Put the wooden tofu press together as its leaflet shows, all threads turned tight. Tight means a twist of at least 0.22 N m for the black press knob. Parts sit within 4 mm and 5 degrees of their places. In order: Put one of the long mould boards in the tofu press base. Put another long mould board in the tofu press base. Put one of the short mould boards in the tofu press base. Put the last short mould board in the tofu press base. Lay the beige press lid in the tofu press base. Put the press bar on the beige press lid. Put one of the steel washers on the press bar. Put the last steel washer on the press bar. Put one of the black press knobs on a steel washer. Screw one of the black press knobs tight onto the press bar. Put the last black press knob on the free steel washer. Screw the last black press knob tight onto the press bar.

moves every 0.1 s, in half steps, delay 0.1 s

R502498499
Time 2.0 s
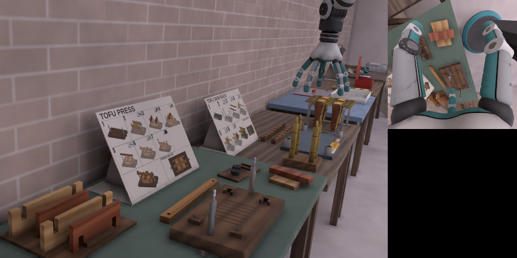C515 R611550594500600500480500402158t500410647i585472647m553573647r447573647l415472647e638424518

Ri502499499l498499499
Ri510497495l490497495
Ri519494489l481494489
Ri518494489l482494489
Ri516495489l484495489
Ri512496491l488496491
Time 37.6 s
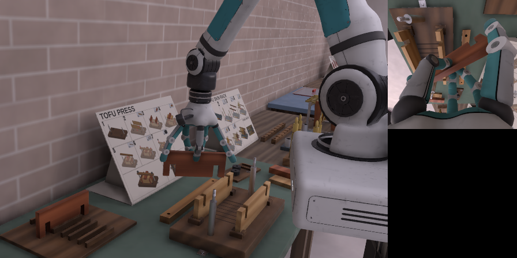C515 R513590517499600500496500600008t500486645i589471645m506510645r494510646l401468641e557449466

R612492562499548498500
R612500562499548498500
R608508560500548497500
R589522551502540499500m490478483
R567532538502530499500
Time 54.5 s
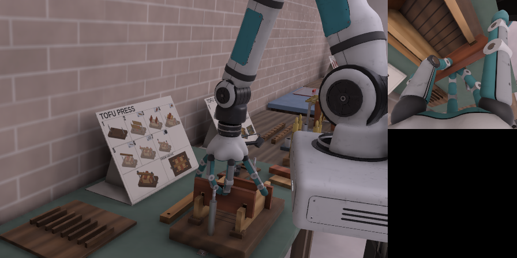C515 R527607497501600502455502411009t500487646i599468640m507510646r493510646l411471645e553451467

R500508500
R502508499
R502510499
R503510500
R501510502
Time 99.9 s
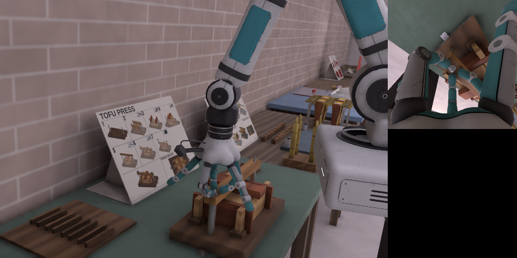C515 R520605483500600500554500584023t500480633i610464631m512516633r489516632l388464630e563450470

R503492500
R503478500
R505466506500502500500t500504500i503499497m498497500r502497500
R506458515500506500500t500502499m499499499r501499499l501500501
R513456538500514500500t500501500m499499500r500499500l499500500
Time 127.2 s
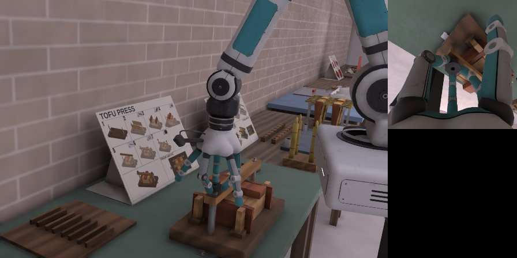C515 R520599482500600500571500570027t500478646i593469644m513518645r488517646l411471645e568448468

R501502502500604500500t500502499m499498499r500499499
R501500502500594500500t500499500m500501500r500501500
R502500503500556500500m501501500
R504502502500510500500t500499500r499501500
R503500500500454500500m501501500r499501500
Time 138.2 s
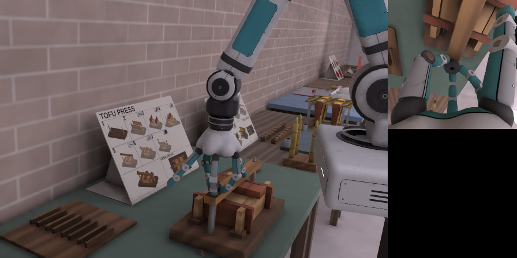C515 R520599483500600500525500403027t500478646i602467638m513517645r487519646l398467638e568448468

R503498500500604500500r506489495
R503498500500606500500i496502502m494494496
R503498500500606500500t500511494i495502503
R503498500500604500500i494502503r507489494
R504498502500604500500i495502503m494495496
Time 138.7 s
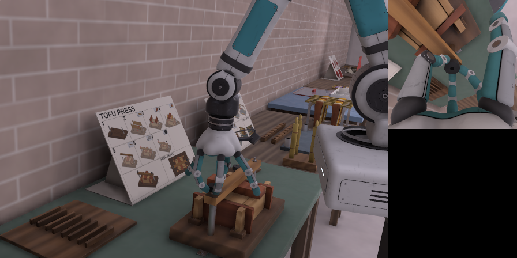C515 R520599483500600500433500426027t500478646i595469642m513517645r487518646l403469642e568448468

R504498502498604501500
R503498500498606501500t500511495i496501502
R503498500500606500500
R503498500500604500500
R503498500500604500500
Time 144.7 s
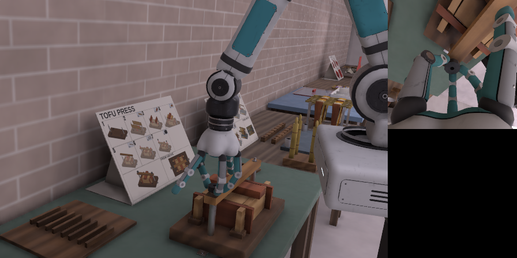C515 R520600483500600500565500424027t500478646i602467638m513516646r488518646l398467639e568448468

R503498500500604500500i493502504
R503498500500606500500i493502504
R503498500500606500500
R503498500500604500500i496502502m493492496
R503498500500604500500
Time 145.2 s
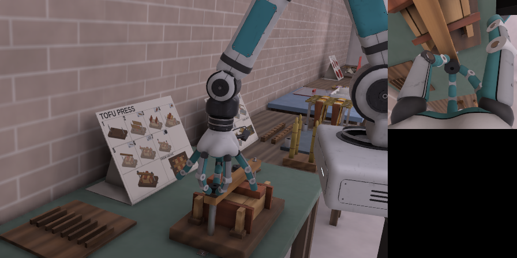C515 R520600482500600500472500404027t500478646i593470643m512517646r487518646l404469643e567448468

R503498500500606500500
R503498500500606500500i498500501
R504498502500604500500
R504498502500604500500
R503498500500604500500
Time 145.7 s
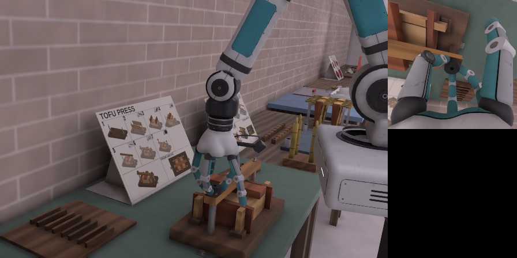C515 R520600483500600500402500480027t500478646i589471645m512517646r487518646l404469643e567448468

R504498499500606500500
R504498499500606500500
R504498499500604500500
R504498499498604501500
R504498499498604501500
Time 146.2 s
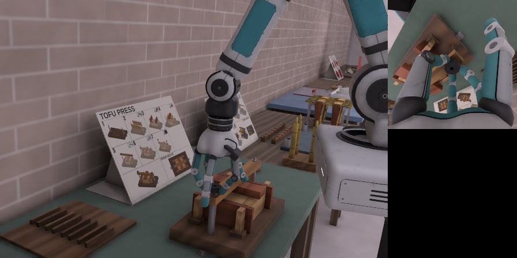C515 R520600483500600500430500571027t500478646i589471645m512517646r487518646l404469643e567448468

R504498499500606500500
R503498500500606500500
R502498499500604500500
R503498498500604500500
R502498499500606500500
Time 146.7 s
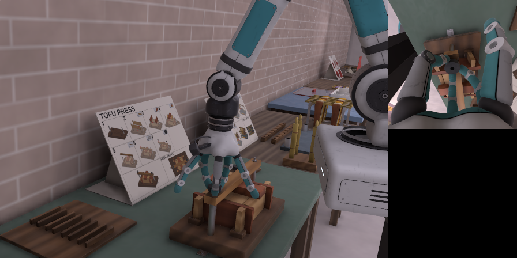C515 R520600483500600500511500599027t500478646i589471645m512517647r487518646l404469643e567448468

R502498499498606501500
R502498499498604501500
R502498499500604500500t500509496m494492495r504490496
R502498499500604500500t500504498m497497498r502496498l499500499
R502498499500604500500t500500499m500501500r500501500l499500500
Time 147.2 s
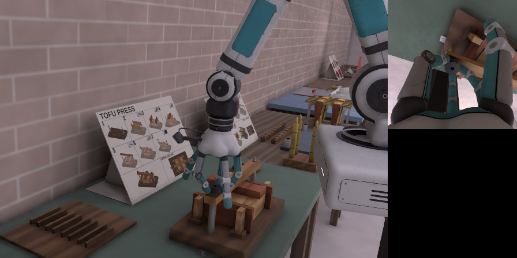C515 R520600483500600500589500545027t500478646i589471645m513517647r488518646l404469643e567448468

R502498499500574500500t500500499r499501500l499500500
Rt500500499m500501500r499501500
R501498502500476503500t500499500m500501500r499501500
R501498502500428503500t500498500i503499499m501503500r498502500l497499498
R503498500500400500500t500497500
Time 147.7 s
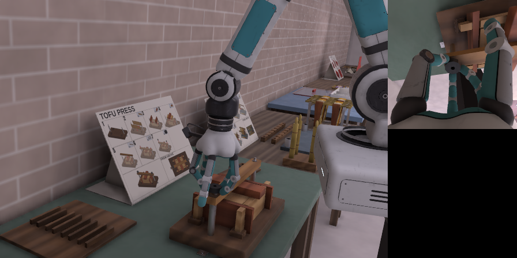C515 R520600482500600500599500510032t500476646i589471645m514519647r487520646l405469644e568448468

R503498500500394500500t500498500m501502499
R501500502500396500500t500501500
R501500502500396500500t500501500i506498496m501501500l494498496
R501498502500394500500t500500501i510497493l491497493
R501498502500396500500i512496492r499500500l493498495
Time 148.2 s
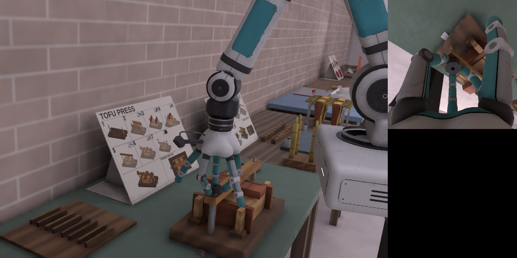C515 R520600482500600500555500584035t500475646i593469644m515521646r485521646l403468642e567448468

R503498500500396500500i513496491l490497492
R503498500500396500500t500499500i511497492l492497493
R503498500500396500500i508498493l495498496
R501500502500394500500l496499497
R501500502500394500500
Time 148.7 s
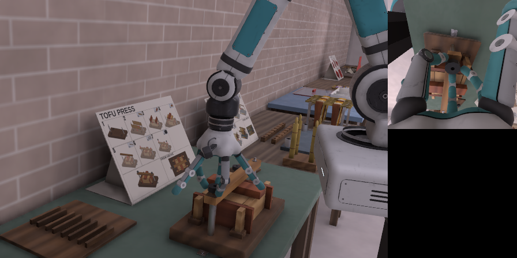C515 R520600482500600500451500587037t500473647i610464632m516522647r484521646l393465635e567448468

R501498502500396500500i504499496l496499497
R503498500500396500500i504499496l496499496
R503500500500396500500
R503500500500396500500i504498496l497499497
R501498502500396500500
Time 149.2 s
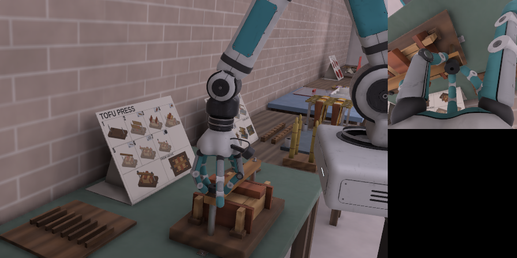C515 R520600482500600500401500517037t500473647i609465633m516522647r484521646l389464631e567448468

R501498502500396500500
R501498502500396500500
R503498500500394500500
R503498500500394500500
R503500500500396500500
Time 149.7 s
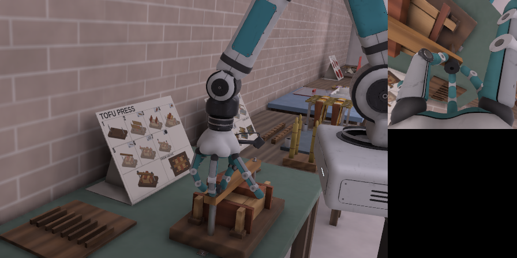C515 R520600482500600500440500420037t500473647i611464631m516522647r484521646l387464629e568448468

R501500502501396502500
R501498502501396502500
R503498500500396500500
R503498500500396500500
R501500502500396500500t500503500i502500498m498497500r502498500
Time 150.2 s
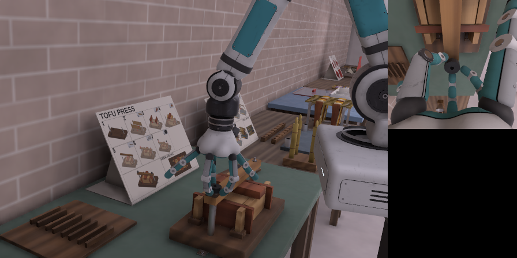C515 R520600482500600500524500403037t500473647i611464631m516522647r484521646l387464629e567448468

R501498502500394500500t500505500m497496500r503496500
R503498500500412500500t500505500m497496500
R503498500500452500500t500501500m499499500r500499500
Rt500504497i502499498m498497498r502498498l502500501
Rt500509495i499500501m496493496r504495496l506502505
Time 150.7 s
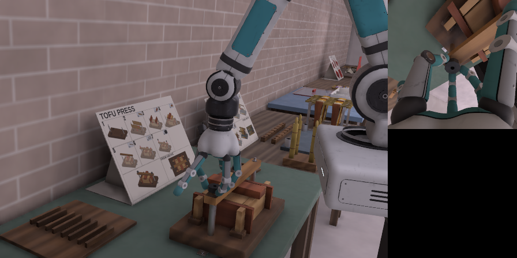C515 R520600482500600500587500451031t500476647i610465632m513519647r486518647l387464629e567448468

Rt500513493i495501504m495490494r506492495
R501498502501518502500t500516492i494502505m493488493r507490494l506502505
R501498502501558502500t500514493i493502505m494489494r506491495l506502505
R503498500500590500500t500515493i494502505m493488494l506502505
R504498502500604500500t500516491i494502504m492487492r506489494l506502504
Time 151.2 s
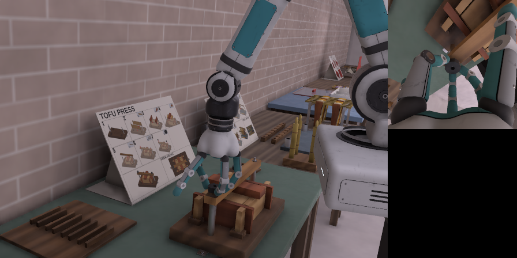C515 R520600482500600501576500435027t500478646i604466636m512518646r488517645l394466635e567448468

R504498502500606500500t500519489i494502504m491485491r508487493l506502504
R504498502498606501500t500521487i496501502m490483489r509486491l507502504
R504498502498604501500i496501502m491483490l507502504
R503498500500604500500i496501502l507502504
R504498499500606500500t500520488i495502503l506502503
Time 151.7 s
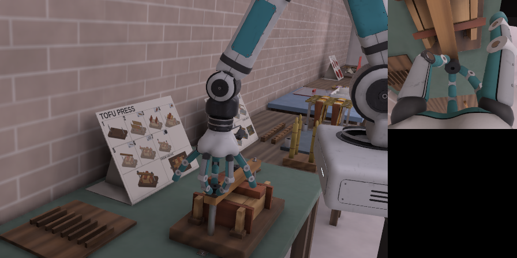C515 R520600483500600500487500401026t500478645i597468641m512518646r488516645l404469641e567448468

R504498499500606500500i495502502l505502503
R504498499500606500500
R504498499500604500500
R504498499500604500500i498501501m492483490
R504498499499606498500
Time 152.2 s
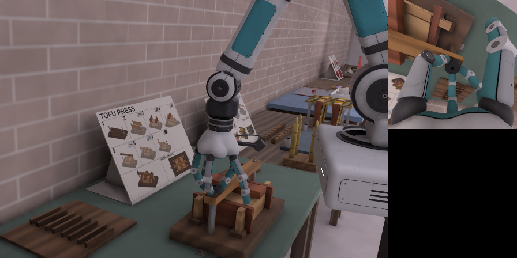C515 R520600483500600501410500457026t500478645i590471644m512518646r488516645l410471645e567448468

R504498499497606500500
R503496498500598500500
R503496498500584500500
R502498499500576500500
R502496499500576500500
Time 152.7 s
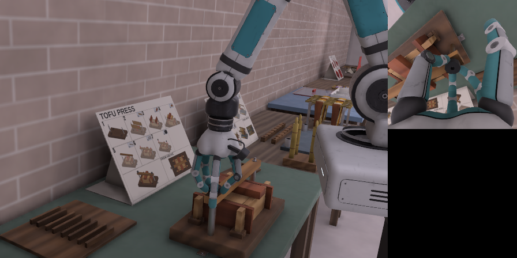C515 R520600483500600500411500546026t500478645i589471645m512518646r488517645l411471645e567448468

R500496497500576500500
R500498497500574500500
R500496497500574503500m490483489r506484491
R499496498500576503500
R502498499500576500500m487486490r503481491
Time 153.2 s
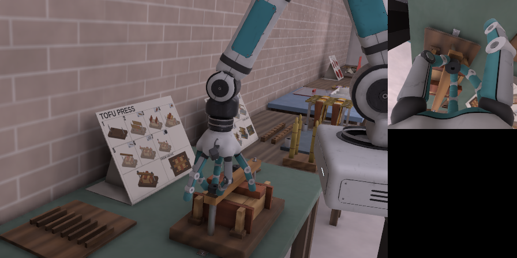C515 R520600483500600500469500595026t500479645i589471645m516515645r492520645l411471645e567448468

R502496499500576500500t500519489r501479491
R500496500500576500500m484489490
R502496499500576500500r499478490
R502496499501556502500
R500496500500526503500m481492490r501479490
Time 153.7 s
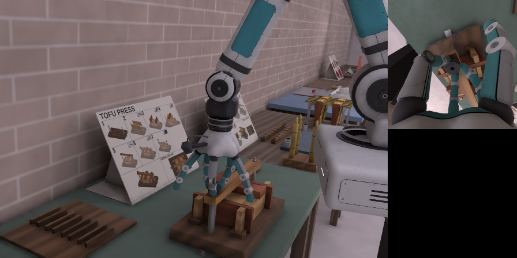C515 R520600483501600500531500595026t500479645i589471645m518512645r491519645l411471645e567448468

Rt501518490m479493490r503480490
Rt501518490m478493490
Rt501517490m479493490r505482490
Rt500508496m492495496r502491496
Rt500500499m500499500r500499500
R501494502t500499500m501500500r499500500
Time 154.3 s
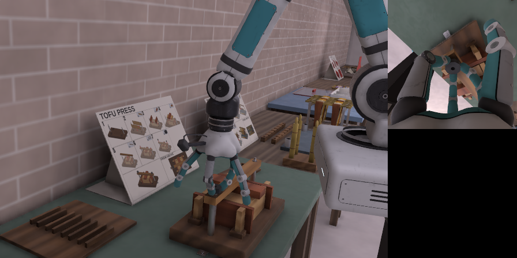C515 R520600482500600500541500591027t500479645i589471645m519512645r490519645l411471645e567448468

Rm500501500r499500500
Rt500500499
Rt500499499m500502499r499500499
Rt500495500i503499499m502506500r496504500l497499499
Rt500492501i512496493m501509501r494505500l487496492
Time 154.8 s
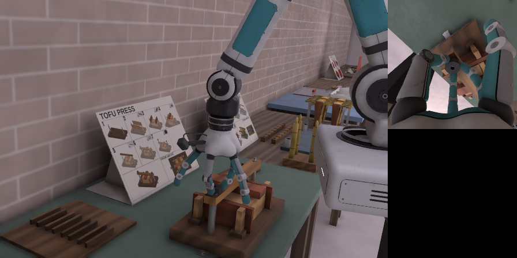C515 R520599483500600500542500591032t500476645i589471645m520514645r488521645l410471645e568448468

Ri513495492m499509501l483494489
Ri513496492m498507501r496502501l484495489
R501492502t500499501i511496492r498501501l488496491
R501478502t500499501i512496491m498502501l492497493
R504462505t500501500m498500500r500499500
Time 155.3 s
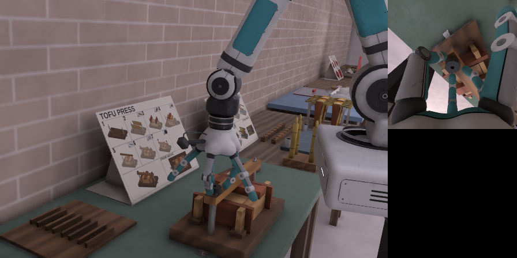C515 R520597483500600500542500591045t500469647i607465634m519524647r482525647l390464632e570447467

R505450511500496500500t500505498i503499497m496497498r503496498l499500499
R510450530500490500500t500501500i501500499m500500499r500499500l498500499
R514458557500480500500m501501500l499500499
R519470585500470500500
R523484607502462499500i504499496
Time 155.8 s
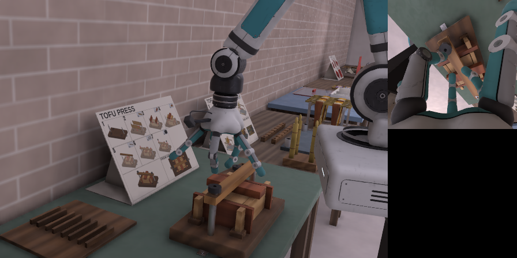C515 R523586494499600500528501596043t500470646i610465632m517524646r482524646l388464629e581444467

R525496620502458499500
R528506623502456499500
R528514623502456499500
R528518623502456499500
R528522623502458499500
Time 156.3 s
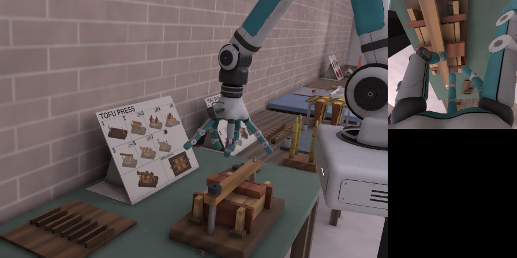C515 R530588527500600499488501599044t500470647i610465632m518524646r482524646l387464629e577448481

R526526622502458499500
R528528620503456500500
R527530619503456500500
R527534619503458500500
R526536617503458498500
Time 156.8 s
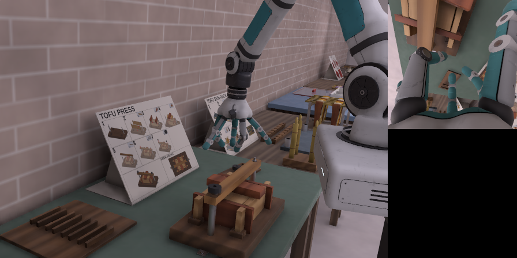C515 R536595556499600499453501588044t500470647i610465632m518524646r482524646l387464629e573455497

R527538616503458498500
R526540614503458500500
R526544614501460502500
R525548613503460500500
R524552611503460500500
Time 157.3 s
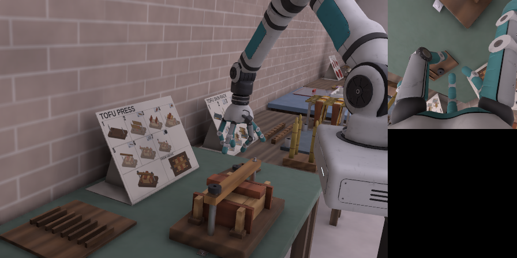C515 R544607591500600499421500561044t500470647i610465632m518524646r482524646l387464629e573475523

R523556607503460500500
R520560596503464500500
R518562583502470499500
R512556558502478499500
R507546530503488500500
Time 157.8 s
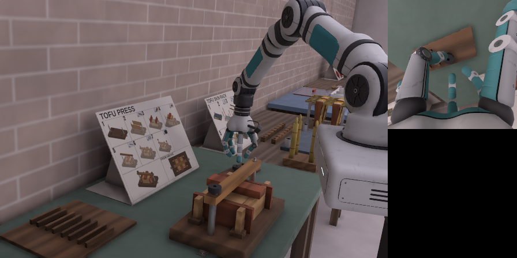C515 R549623615500600498406501534044t500470647i610465632m518524646r482524646l387464629e574500538

R504528512
R501510502503498500500
hold
hold
hold
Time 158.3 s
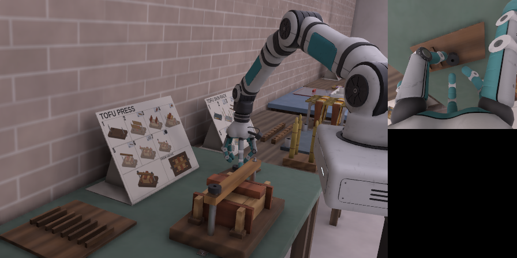C515 R550627617500600500405500532044t500470647i610465632m518524646r482524646l387464629e574503539

hold
hold
R502498496
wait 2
R500498497
R500506497
R500516497
R502524499
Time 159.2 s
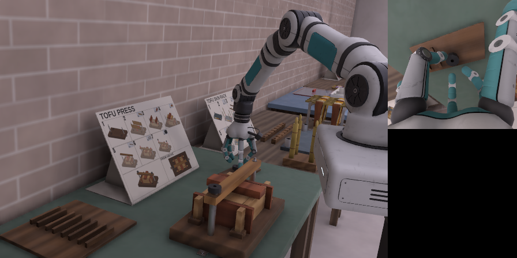C515 R549628617500600500405500532044t500470647i610465632m518524646r482524646l387464629e574504539

R502526499t500502500i503499497m500499500r501499500
R502524499t500505500m498496500r503496500
R500514497m495494500r505493500
R500504497t500505500m494493500r503496500
Rt500505500m497497500r503496500
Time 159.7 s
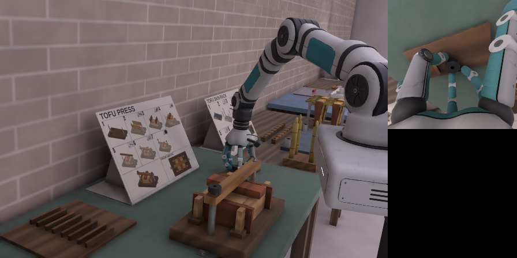C515 R549634617500600500405500532034t500474647i610465632m515521646r485520647l387464629e573508540

Rt500505500m498497500r503497500
Rt500503499i502499498m499498499r502498499l500500501
Rt500507495i499500500m496494496r504494496l503501503
Rt500512493i496501503m493490494r507491494l506502505
Rt500508495i494502505m496493496r504494496l506502505
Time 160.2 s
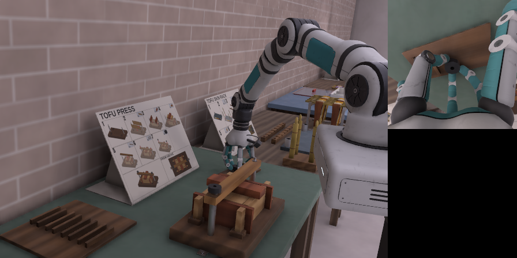C515 R549634617500600500405500532028t500477646i607465634m513518646r487517646l390464631e573508540

R502486499i495502504m496494497r504495497l506502505
R502470496i497501502l506502505
R503448483500490500500t500508497i498500501l506502505
R504432468500478500500l506502504
R504420445500462500500t500508496l507502504
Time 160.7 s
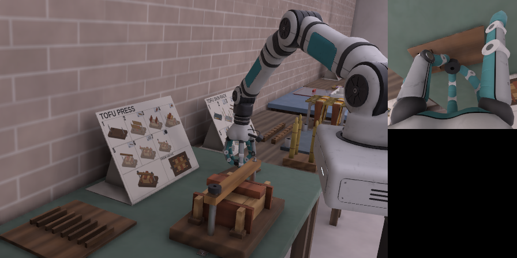C515 R550627615500600500404500527028t500477646i597468642m513518646r487517646l398467638e574503539

R508416425500448500500t500510495i503499498m495492496r505494496l507502504
R508416413500440500500t500508496m496493497r504495497l507502504
R506422406499436498500t500509496m495492496r504494497l507502504
R507430404499434498500t500511495m494491495r505493496l506502503
R508436405497432500500r505492496
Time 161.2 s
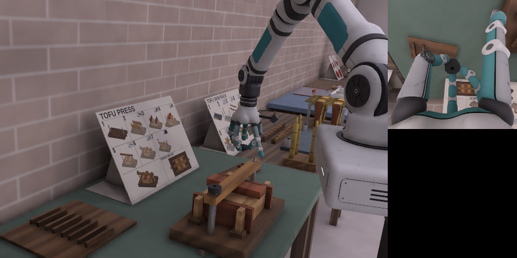C515 R551606593500600501403500475028t500477646i598468641m513518646r487517646l408470644e576476524

R508442405497432500500
R508448405497432500500
R507456404499432498500
R508462405500434500500
R507474411498438501500
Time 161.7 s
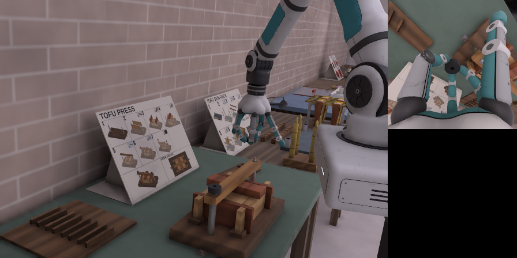C515 R553591565500600501442501418028t500477646i598468641m512518646r487517646l410471645e581454500

R507486418497442500500
R505504435499454498500
R503518453500466500500
R503528473498480501500
R502530486497492500500t500510495m496491495r505494496l501500500
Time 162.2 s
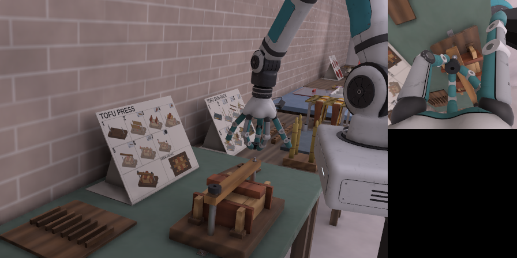C515 R554593550500600500478500403028t500477646i598468641m512518646r487517646l410471645e582450493

R502520496t500508496m497492496r504495497
Rt500507497m497493497r504496498
hold
hold
R499500498t500508496r503495497
R499504498
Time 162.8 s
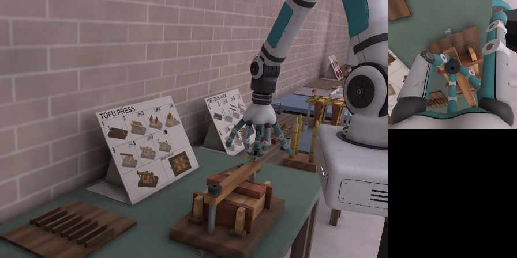C515 R554596549500600500478500402028t500477646i598468641m513518646r488518646l411471645e581452495

R499506498500498500500
R502506499501494502500
R502504499501486502500
R502502499500476500500
R502502499500470500500
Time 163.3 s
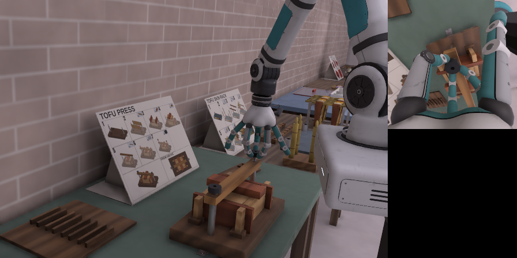C515 R554597549500600500483500401028t500477646i598468641m513518646r488517646l411471645e581452496

R502502499500468500500m496493496
R502502499500468500500t500510495m495492495r503494497
R502502499500470500500t500511495m494491495r504493497
R502502499500476500500t500512494r505492496
R502504499500480500500t501509495m496492496r504494497
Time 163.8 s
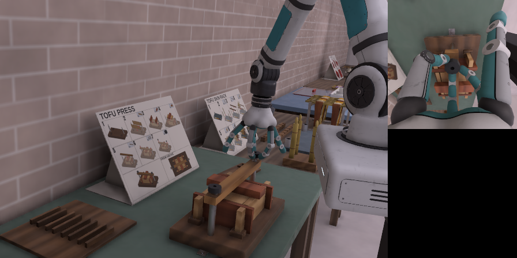C515 R554598549500600500515500401028t500477646i598468641m513518646r487517646l411471645e580453497

R499504498500484500500t501507497m497493497r503496498
hold
R502500499t501508496
Rt501510495m496492496r504494497
Rt501511494m495491495r505493496
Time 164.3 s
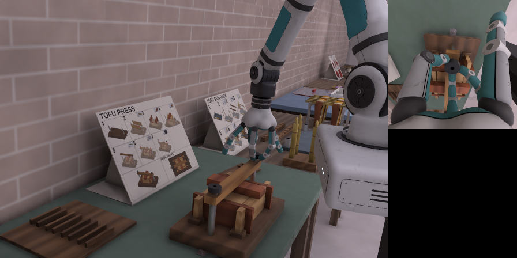C515 R554599549500600500524500403028t500477646i598468641m513518646r487517646l411471645e580453497

R502500499500524500500t501511494m495490495
R502500499500566500500
R502500499500596500500t501507497i501500499m497493497r502496498l500500501
R502500499500604500500t501509496m496493496r503495497
R502500499500604500500t501511495m495491495r504493496
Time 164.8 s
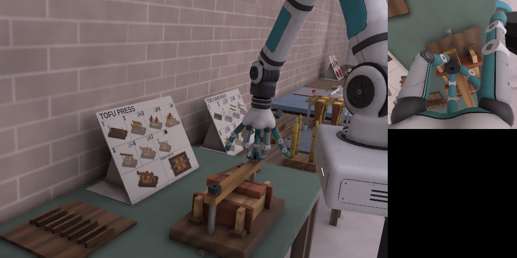C515 R554599549500600500472500404028t500477646i597468642m513517646r488517646l411471645e580453497

R502500499500604500500i503499498m494491495
R502500499500606500500
R502500499500606500500l500500499
R502500499500604500500
R502500499500604500500
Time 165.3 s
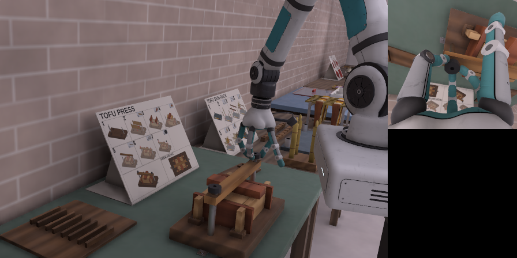C515 R554599549500600500404500471027t500477646i597469642m513517645r488517646l412471646e580453497

R500500497500604500500
R500500497500606500500
R502500499500606500500
R502500499500604500500
R500500497500604500500
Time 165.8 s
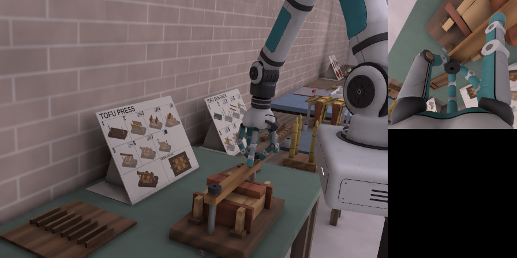C515 R554599549500600500423500564027t500477646i597468642m513518645r487517646l411471645e580453497

R500500497498606501500
R500500497500606503500
R500500497500604500500
R500500497500604500500
R500500497500604500500
